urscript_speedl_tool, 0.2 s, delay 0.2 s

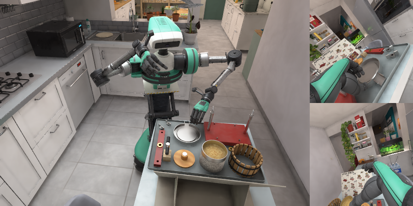R 31 393 810, 76 44 -48, -37 -32 -87, 96, tips 15 -12 123, 21 106 124, 4 106 125, -13 107 122, -28 104 102. L 237 766 858, -24 91 -34, 53 42 74, 22, tips 15 -28 125, 21 -65 126, 4 -65 125, -12 -66 122, -28 -68 109. Base. Camera 826, 0 59 81, 100 0 0

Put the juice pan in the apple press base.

speedl(in_tool([0.000, 0.000, 0.000, 0.00, 0.00, 0.00]), a=5) # right
rq_move(0) # right
set_thumb([0.000, 0.000, 0.000]) # right
set_index([0.000, 0.000, 0.000]) # right
set_middle([0.000, 0.000, 0.000]) # right
set_ring([0.000, 0.000, 0.000]) # right
set_little([0.000, 0.000, 0.000]) # right
speedl(in_tool([0.008, 0.008, 0.043, 0.02, 0.01, 0.00]), a=5) # left
rq_move(197) # left
set_thumb([0.000, 0.000, 0.000]) # left
set_index([0.000, 0.000, 0.000]) # left
set_middle([0.000, 0.000, 0.000]) # left
set_ring([0.000, 0.000, 0.000]) # left
set_little([0.000, 0.000, 0.000]) # left
set_base([0.000, 0.000, 0.00])
